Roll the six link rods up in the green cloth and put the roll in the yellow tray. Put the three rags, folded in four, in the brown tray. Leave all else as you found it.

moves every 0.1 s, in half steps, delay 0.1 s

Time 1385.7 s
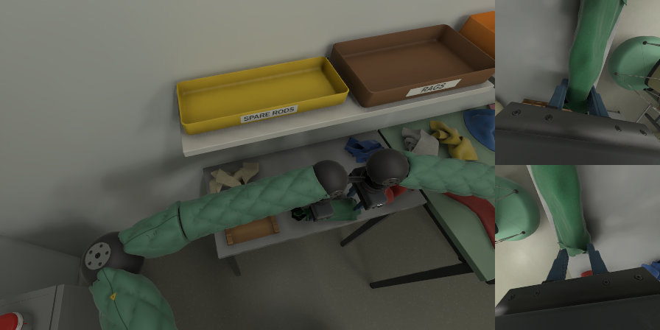C558 R582674321500600501479499598037e704641302 L545675314499600500522500402034e428628269

hold
hold
hold
hold
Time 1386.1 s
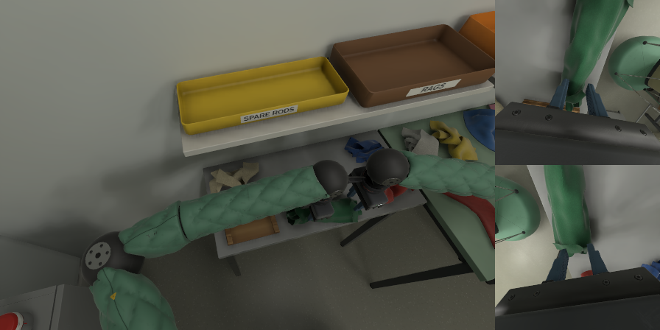C558 R582674321500600501479500598037e704641302 L545675314499600500522500402033e428628269

L498496499500500500503
hold
hold
L498498496
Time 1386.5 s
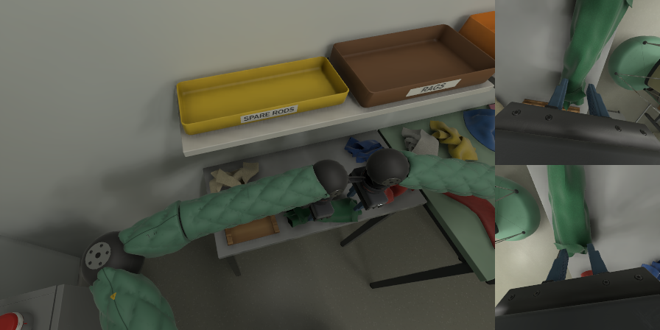C558 R582674321500600500479500598037e704641302 L545675314499600500522500402036e428628269

hold
hold
hold
hold
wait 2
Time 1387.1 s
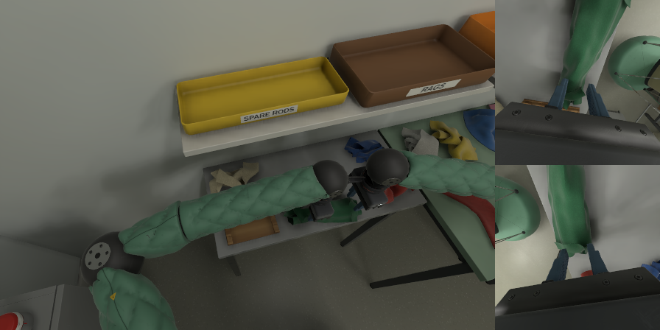C558 R582674321500600500479500598037e704641302 L545675313499600500522500402036e428628269

hold
hold
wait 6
R495498496500502500512 L498498499500502500510
R493498496500502500524 L497498500500502500520
